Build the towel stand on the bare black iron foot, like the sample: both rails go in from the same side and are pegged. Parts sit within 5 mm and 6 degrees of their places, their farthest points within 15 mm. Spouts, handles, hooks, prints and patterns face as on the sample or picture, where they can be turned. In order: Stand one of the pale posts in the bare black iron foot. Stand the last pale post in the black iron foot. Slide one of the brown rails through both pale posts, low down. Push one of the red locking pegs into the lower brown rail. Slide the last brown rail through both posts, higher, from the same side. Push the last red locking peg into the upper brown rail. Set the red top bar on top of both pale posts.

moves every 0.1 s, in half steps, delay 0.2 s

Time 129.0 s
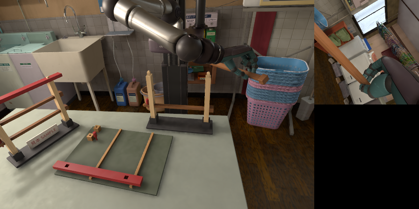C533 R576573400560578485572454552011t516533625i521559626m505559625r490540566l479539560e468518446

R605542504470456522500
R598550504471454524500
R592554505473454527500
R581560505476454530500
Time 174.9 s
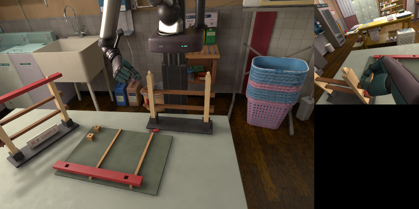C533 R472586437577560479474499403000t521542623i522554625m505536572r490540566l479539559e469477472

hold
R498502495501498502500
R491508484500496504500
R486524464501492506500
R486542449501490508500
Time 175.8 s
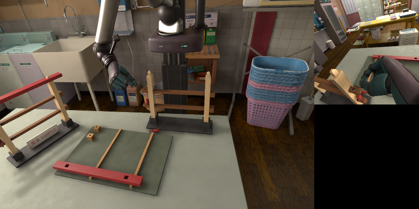C533 R468593430575564484480499402000t521542623i522554625m505536572r490540566l479539559e467482467

R545622458505484502500
R552622470505486502500
R554614483505486502500
R548602490503490501500
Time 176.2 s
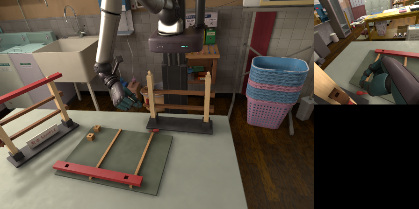C533 R474615419575566495491503400000t521542623i522554625m505536572r490540566l479539560e465503454

R536576497503492501500
R526552499
R513526501
hold
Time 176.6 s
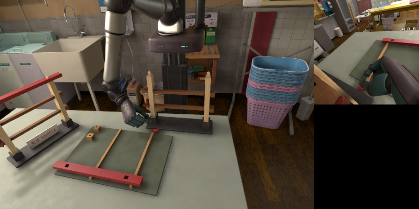C533 R481631417575566501497505400000t521542623i522554625m505536572r490540566l479539560e465514449

hold
hold
R505504502
R510510502
R517520503
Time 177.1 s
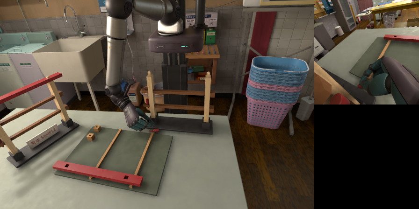C533 R483634417575566502498505400000t521542623i522554625m505536572r490540566l479539560e465517448

R519526503
R514526502
R510522502498500501500
R503516501
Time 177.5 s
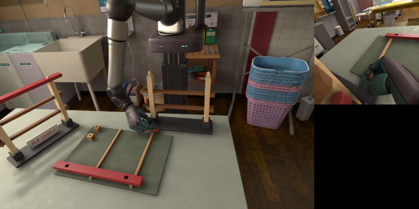C533 R485637417575567502498505400000t521542623i522554625m505536572r490540566l479539559e465519448

R501512502
R495508502
R491506504501500497500
R483506505
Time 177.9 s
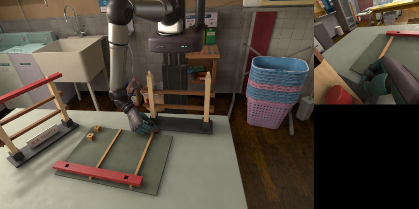C533 R486641417574567501498504400000t521542623i522554625m505536572r490540566l480539559e464522447

R477504508
R471504509
R469504509
R467504510502500499500
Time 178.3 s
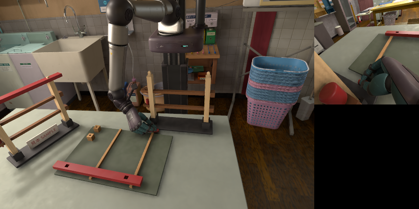C533 R484641417574567502499504400000t521542623i522554625m505536572r490540566l480539559e464523448

R465504511
R465504511500500500500
R465502511501502502500
R466502513501502502500
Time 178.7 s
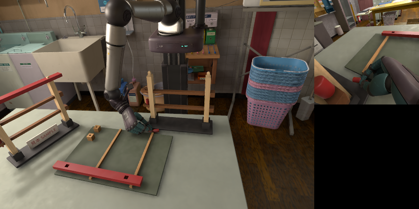C533 R478641418574568502499504400000t521542623i522554625m505536572r490540566l480539559e462524449

R466502513502500504500
R467500515500498504500
R468500512501496506500
R468498512499490512500
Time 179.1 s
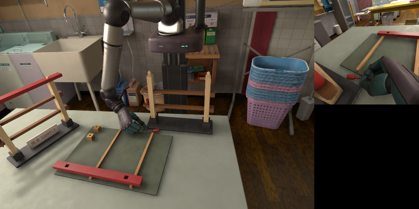C533 R473641419572570502499504400000t521542623i522554625m505536572r490540566l480539559e460524450

R473498512498482514500
R473496514497474519500
R475494513496470521500
R475494513495468522500
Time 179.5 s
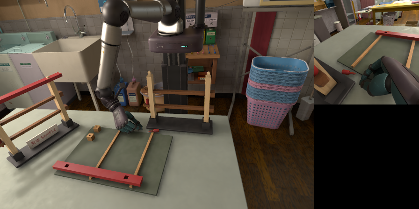C533 R467641422566574506505503400000t521542623i522554625m505536572r490540567l479539559e461523450

R478494514494468520500
R481496515493466518500
R481496515493466518500
R482496514491466519500
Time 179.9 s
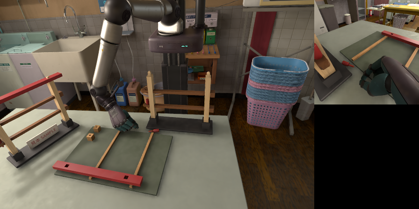C533 R463641424556582514521502402000t521542623i522554625m505536572r490540567l479539559e463522449

R481496515491466519500
R484496514492472517500
R490498511494478511500
R494498507
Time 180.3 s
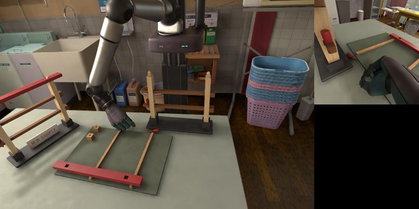C533 R459641426543588520541501409000t521542623i522554625m505536572r490540567l479539559e465520448

R497496503499494503500
R499492503
R501488502
R501482502
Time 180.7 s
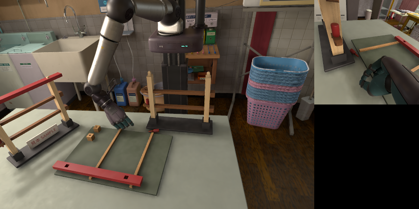C533 R457641428536591522549501413000t521542623i522554625m505536572r490540567l479539559e466520447

R503476501
R501474502
R501478502
R501486502
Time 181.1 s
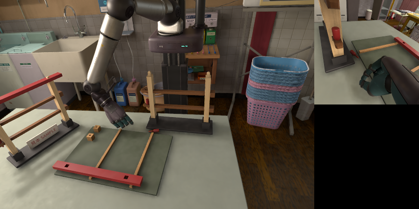C533 R457638428536591522550501413000t521542623i522554625m505536572r490540567l479539559e466518447

hold
hold
R501498502
hold
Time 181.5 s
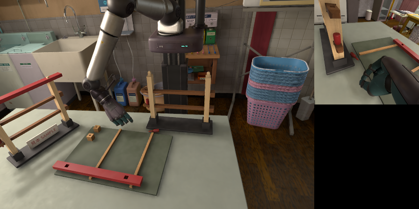C533 R457635428536591522550501413000t521542623i522554625m505536572r490540567l479539559e467515447

Rt500490501i499501499
Rt501478501i499508500
Rt502469502i499513502
Rt502468501i499517503
Ri500517503
Rt500485499i500517501
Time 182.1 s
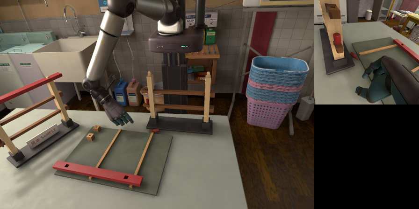C533 R457635428536591522550501413025t523512626i520567626m505536572r490540567l479539559e467515447

Rt499488499i500517500
Rt499491499i500517499
Ri500513499
Ri501510499
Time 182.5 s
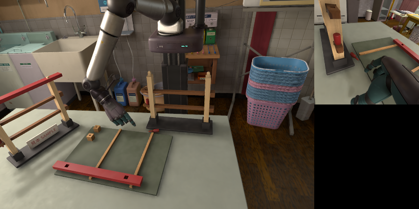C533 R457635428536591522550501413051t523495625i520586627m505536572r490540567l479539559e467515447

Ri501508499
hold
hold
hold
R506494499501494502500
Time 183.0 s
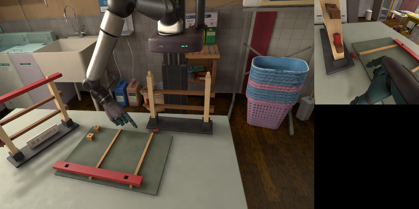C533 R457635428536591522550501413062t522492624i521601626m505536572r490540567l479539559e467515447

R515490493502486504500
R531484486506474508500
R547482477508460512500
R565480469509448516500e584482463
R578480463507438516500e597480463
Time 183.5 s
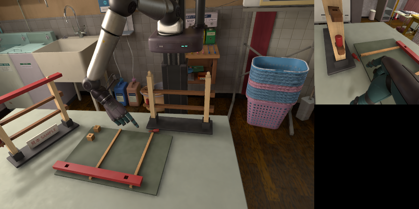C533 R460634426531591527558504418062t522492624i521601626m505536572r490540567l479539559e473513444

R584484463505434517500e603484465
R582488463502432519500e603488470
R572498470499438518500e592494476
R557506477498446516500e578500483
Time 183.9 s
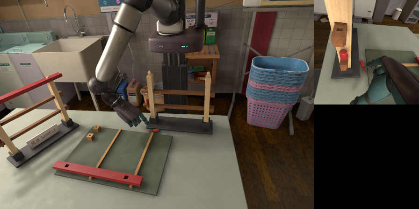C533 R470631421513592537579513441062t522492624i521601626m505536572r490540567l479539559e486511440

R537510486497458512500
R523510492497472508500
R510506498
hold
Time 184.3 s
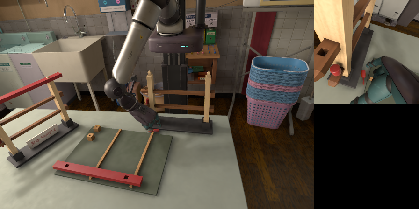C533 R480631416491592538593522470062t522492624i521601626m505536572r490540567l479539559e500510436

R499500503500498500500
R499500503
hold
hold
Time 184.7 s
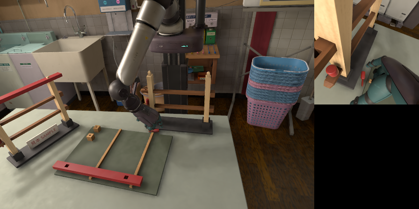C533 R481632416487592536594523476062t522492624i521601626m505536572r490540567l479539559e502511436

R499506503
R499512503
R499522503
R498528501
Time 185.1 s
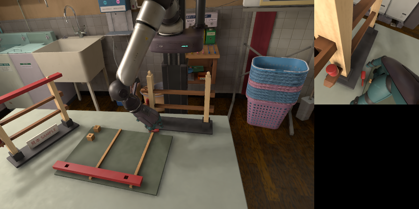C533 R481633416487592536594523476062t522492624i521601626m505536572r490540567l479539559e502511436

R495530504
R492524506
R487514506
R485506507
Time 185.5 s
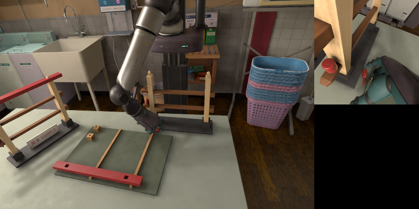C533 R481638416487592536594523476062t522492624i521601626m505536572r490540567l479539559e501515434

R484502507
R484500507
R481500506
R479500507
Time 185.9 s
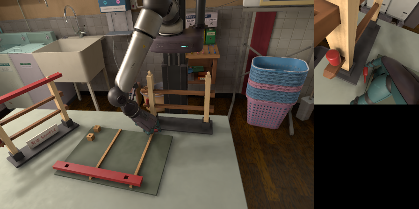C533 R478639417487592536594523476062t522492624i521601626m505536572r490540567l479539559e499516434

R477498508
R475498507
R473498508
R471498509
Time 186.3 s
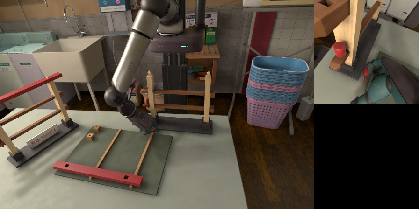C533 R475639418487592536594523476062t522492624i521601626m505536572r490540567l479539559e497517435

R472498510
R472500510
R472500510
R471500509
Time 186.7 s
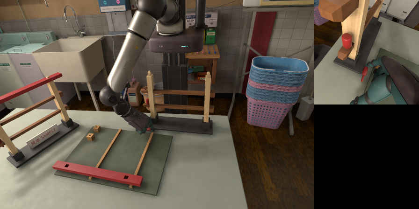C533 R470639419487592536594523476062t522492624i521601626m505536572r490540567l479539559e494518435

R475498507
R477498508
R482498508
R482500508
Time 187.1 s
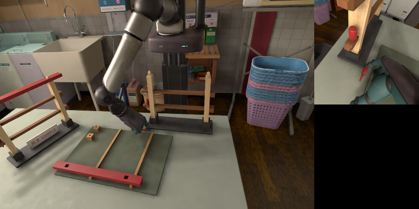C533 R465639420487592536594523476062t522492624i521601626m505536572r490540567l479539559e492519436

R485500505
R486500504
hold
hold
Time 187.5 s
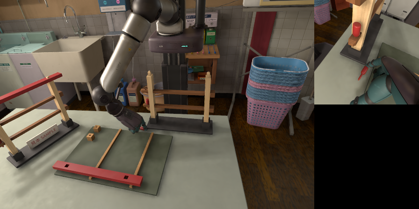C533 R462639421487592536594523476062t522492624i521601626m505536572r490540567l479539559e490520436

hold
R501498502
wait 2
R497498503
R494498505
R489498509
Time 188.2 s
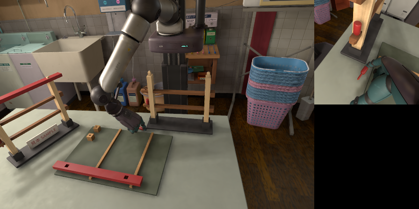C533 R462639421487592536594523476062t522492624i521601626m505536572r490540567l479539559e490520436

R487498510
R486498513
R486498513
R485498515e483498505
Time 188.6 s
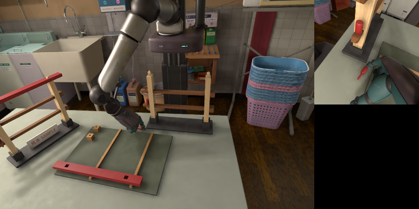C533 R460639422487592536594523476062t522492624i521601626m505536572r490540567l479539559e489520436

R484498514
R488498512
R491500509
hold
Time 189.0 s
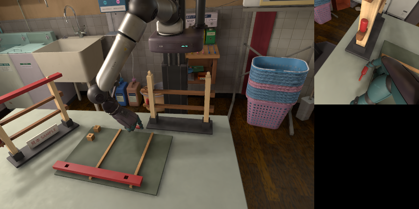C533 R457639424487592536594523476062t522492624i521601626m505536572r490540567l479539559e486519437

hold
hold
hold
hold
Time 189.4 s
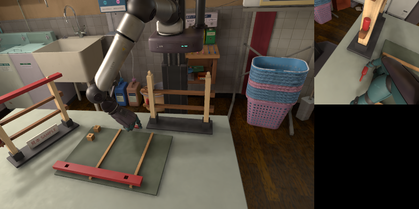C533 R456639425487592536594523476062t522492624i521601626m505536572r490540567l479539559e486520437

hold
R498498505
R494498507
R490498511
R486500513
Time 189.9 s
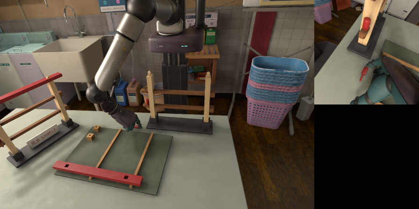C533 R456639425487592536594523476062t522492624i521601626m505536572r490540567l479539559e486520437

R484500514
R484500514
R484498514
R485498515
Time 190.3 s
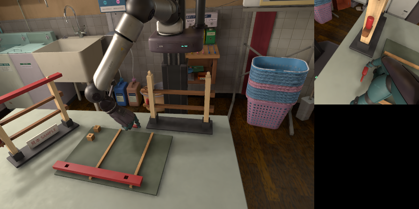C533 R454639427487592536594523476062t522492624i521601626m505536572r490540567l479539559e484520438

R485498515
R486498517
R486498517
R488500516
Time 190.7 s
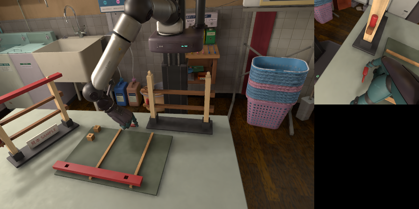C533 R451639429487592536594523476062t522492624i521601626m505536572r490540567l479539559e482520438

R489500514
R491500510
hold
R498498505
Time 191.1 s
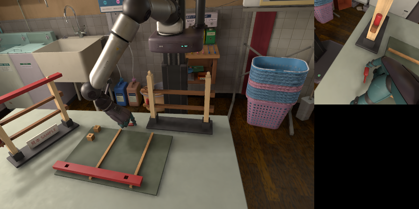C533 R449639432487592536594523476062t522492624i521601626m505536572r490540567l479539559e481520439

hold
hold
hold
R503496501497504503500
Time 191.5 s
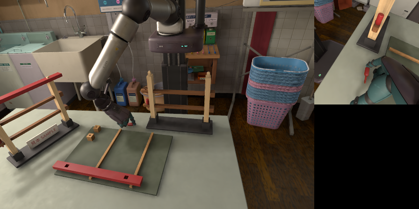C533 R448639432487592536594523476062t522492624i521601626m505536572r490540567l479539559e481520439

R504492500490508507500
R508484499480516513500
R513480499471522519500
R514480498463530525500
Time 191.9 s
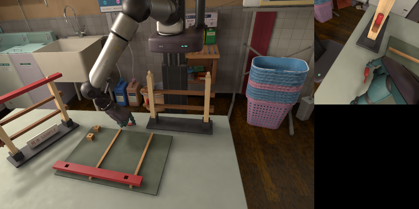C533 R449639432485593534593524473062t522492624i521601626m505536572r490540567l479539559e481516440

R516482497457534526500
R517484499457536526500
R515484500460536522500
R514488502464534518500
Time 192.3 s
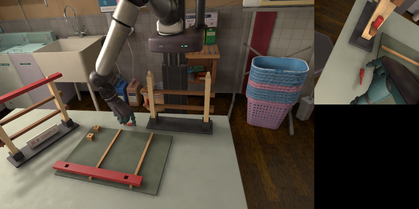C533 R451636430477596515583528451062t522492624i521601626m505536572r490540567l479539559e481501445

R512490501468532512500e450462551
R512492503474530510500e459474540
R512492501475532507500e476486524
R514492502476534504500
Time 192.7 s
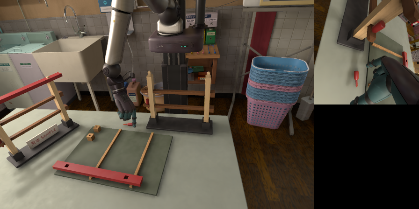C533 R453634430468595501568523430062t522492624i521601626m505536572r490540567l479539559e473494454

R514492502476538504500
R514490502477546502500
R512490503478552501500
R511488506482558499500
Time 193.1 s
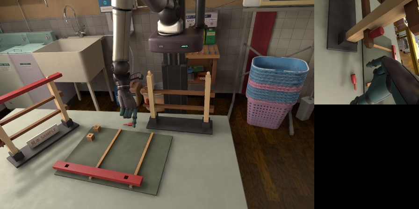C533 R455633430466594495553515417062t522492624i521601626m505536572r490540567l479539559e473493454

R511490506484560498500
R511492506488560499500
R510494507490554498500
R507496506495542498500
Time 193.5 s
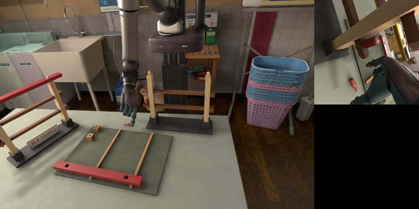C533 R457631430465594497519503402062t522492624i521601626m505536572r490540567l479539559e479494450

R502498505497528499500
R502500504498516501500
hold
R501500502500502500500
